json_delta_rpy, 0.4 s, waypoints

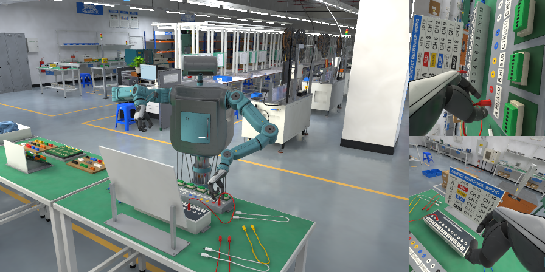R 520 -101 381, -10 43 -90, 99 -6 -14, 11, tips 18 28 106, 17 65 108, 6 43 74. L 517 285 68, 38 41 -83, -78 62 -5, 15, tips 15 -26 125, 15 -68 126, 6 -44 72. Base. Camera 1931 724 832, -90 -33 -28, -35 94 1

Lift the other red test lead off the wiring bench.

{"right": {"position": {"x": -0.1, "y": -33.5, "z": -75.3}, "rotation": {"roll": -12.7, "pitch": -0.5, "yaw": -18.3}, "thumb": {"thumb_x": 0.0, "thumb_y": -0.5, "thumb_z": 0.5}, "index": {"index_x": -0.1, "index_y": -0.5, "index_z": 0.0}, "middle": {"middle_x": 0.0, "middle_y": 0.1, "middle_z": 0.2}}, "left": {"position": {"x": -65.7, "y": -65.2, "z": 94.8}, "rotation": {"roll": 0.5, "pitch": 0.6, "yaw": -1.6}, "thumb": {"thumb_x": 0.2, "thumb_y": -0.1, "thumb_z": 0.0}, "index": {"index_x": -0.2, "index_y": 0.2, "index_z": 0.0}, "middle": {"middle_x": 0.3, "middle_y": -0.1, "middle_z": 1.4}}, "base": {"forward": 0.0, "left": 0.2, "turn_left": 0.0}}
